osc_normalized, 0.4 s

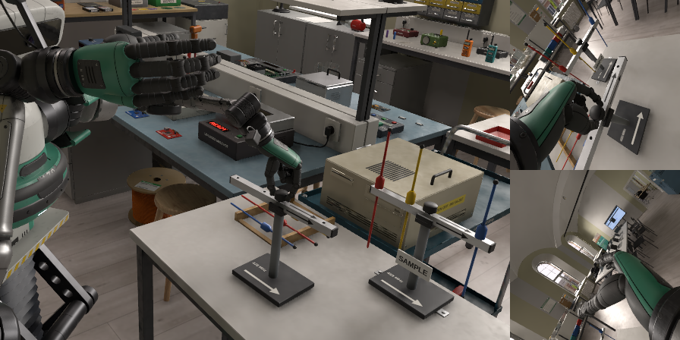R 440 -199 682, 76 63 15, 62 -77 10, 96, tips 15 -12 123, 21 106 124, 4 106 125, -13 107 122, -28 104 102. L 531 275 254, -1 0 -100, -97 -24 1, 8, tips 3 -29 124, 28 -60 125, 7 -44 69, -10 -42 62, -21 -40 56. Base. Camera 631 -828 822, -14 90 -42, 98 18 7

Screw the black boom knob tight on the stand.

[0.000, 0.000, 0.000, 0.000, 0.000, 0.000, -1.00, 0.000, 0.000, 0.000, 0.000, 0.000, 0.000, 0.000, 0.000, 0.000, 0.000, 0.000, 0.000, 0.000, 0.000, 0.000, 0.001, -0.001, -0.004, 0.000, 0.000, 0.000, 0.80, -0.074, 0.124, 0.019, 0.065, -0.105, 0.031, 0.000, 0.000, 0.000, 0.000, 0.000, 0.000, 0.000, 0.000, 0.000, 0.000, 0.000, 0.000]
